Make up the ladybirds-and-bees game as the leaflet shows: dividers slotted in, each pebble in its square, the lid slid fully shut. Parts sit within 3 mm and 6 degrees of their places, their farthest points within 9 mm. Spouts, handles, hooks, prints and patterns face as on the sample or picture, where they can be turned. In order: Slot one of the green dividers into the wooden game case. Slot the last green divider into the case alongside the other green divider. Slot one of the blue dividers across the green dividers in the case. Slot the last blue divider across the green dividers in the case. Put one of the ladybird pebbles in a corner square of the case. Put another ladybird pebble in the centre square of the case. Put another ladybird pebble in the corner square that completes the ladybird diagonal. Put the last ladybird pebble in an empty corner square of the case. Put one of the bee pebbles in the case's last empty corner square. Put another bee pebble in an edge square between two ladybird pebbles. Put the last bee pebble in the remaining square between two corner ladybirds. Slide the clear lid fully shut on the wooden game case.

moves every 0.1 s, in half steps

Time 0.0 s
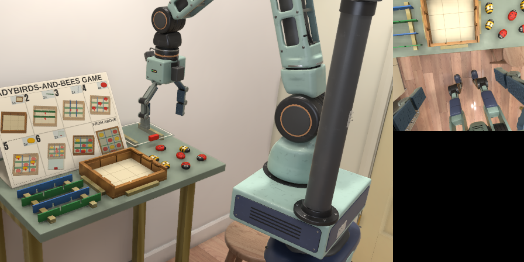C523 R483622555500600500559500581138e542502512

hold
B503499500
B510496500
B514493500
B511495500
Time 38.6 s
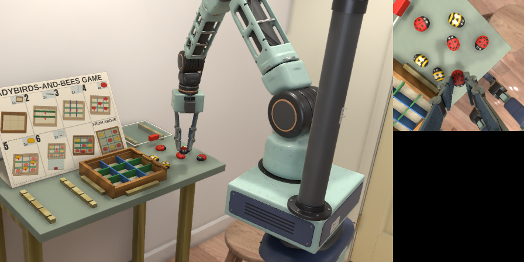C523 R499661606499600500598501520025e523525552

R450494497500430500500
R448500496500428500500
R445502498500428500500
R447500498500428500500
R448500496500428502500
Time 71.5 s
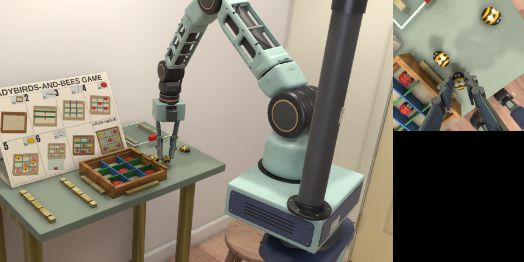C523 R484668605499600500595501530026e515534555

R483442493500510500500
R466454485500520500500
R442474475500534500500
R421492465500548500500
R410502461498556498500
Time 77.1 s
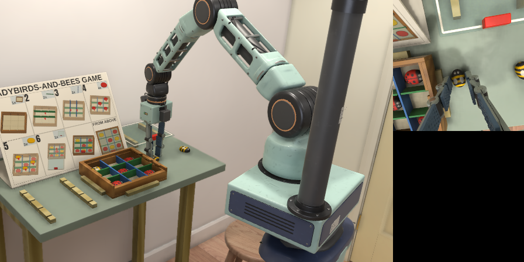C523 R474675615500600500564501576032e513546563

hold
R500500500502500500490
hold
hold
hold
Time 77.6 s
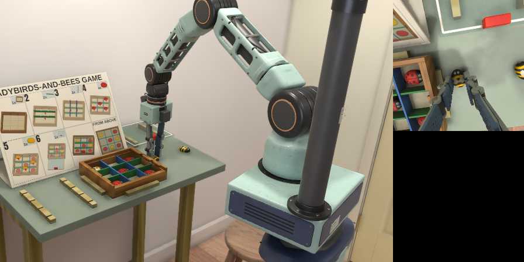C523 R474675615499600500564500576025e513545563

hold
R500500500498500500496
hold
hold
hold
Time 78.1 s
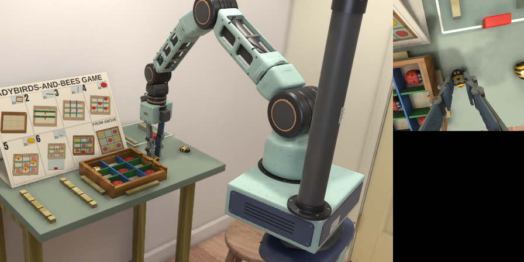C523 R474675615500600500564501576025e513546563

R500488500
R500472500
R500448498
R500434498500504500500
R496440491500522500500
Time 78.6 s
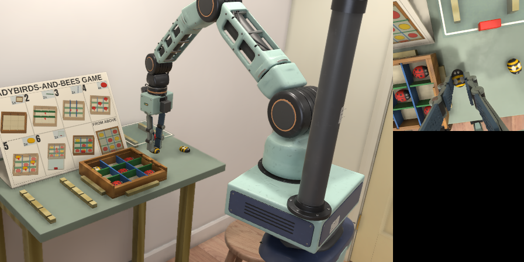C523 R474667615499600500565501576025e516539560

R490460478500544500500
R487482471500560498500
R486494469500568500500
R484500468500572500500
R484500468500572500500
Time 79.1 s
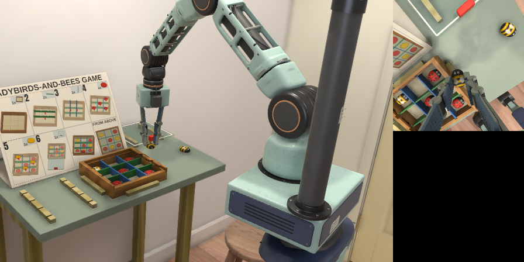C523 R470659607499600500596501529025e511534551

R484500466498572500500
R484500468498572500500
R486500467500572500500
R486502467500570500500
R484502468500572500500
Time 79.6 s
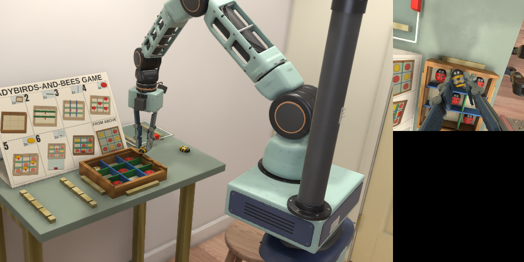C523 R466659598499600500592501461025e504533542

R485508471500568500500
R490522478500550500500
R494536487500530500500
R497540493500516500500
R498534498
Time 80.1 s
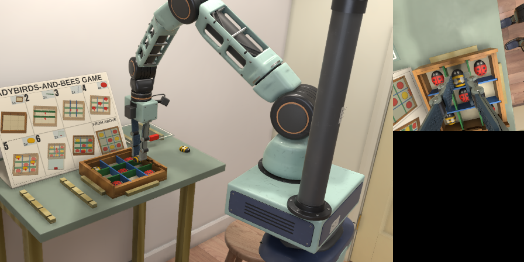C523 R464666593500600500569500427025e498537538

R500526500
R500522500
R500518500
R500516500
hold
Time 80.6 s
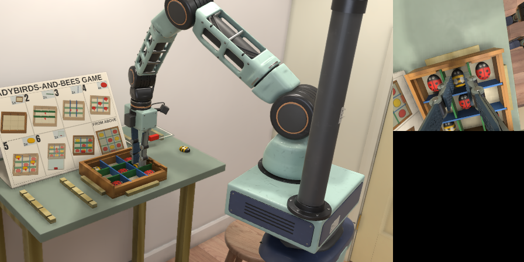C523 R463673593500600500568500427025e496541539

hold
hold
R500502500500500500510
hold
R500496500
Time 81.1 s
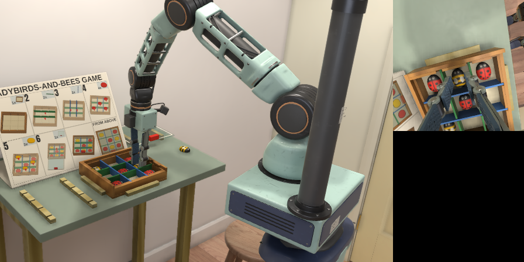C523 R463673593500600500569500427032e496541539

R500486500
R500468500500500500508
R502454500
R508454510500508500500
R520466524500520500500
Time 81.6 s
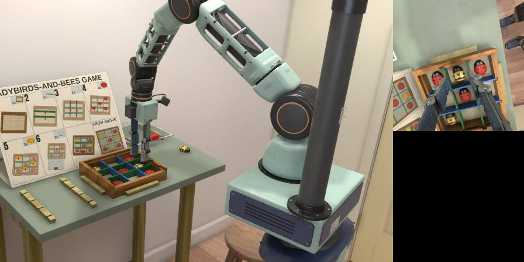C523 R464664594499600500567501426043e499536537

R536480545500534500500
R551492565500548500500
R558500572498556500500
R559502576498558500500
R562500579500558500500
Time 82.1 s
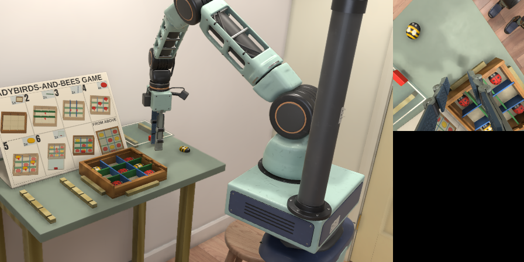C523 R476661608500600500533500406043e502538545

R564500579502560500500
R563500577502560500500
R559500574500556500500
R554502569500552500500
R547506562500546500500
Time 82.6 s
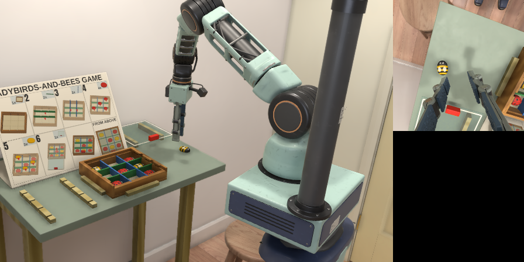C523 R493661630499600499478499402043e506546557

R536516545502534500500
R521530526502520500500
R508534512500510500500
R501526504
R502514500
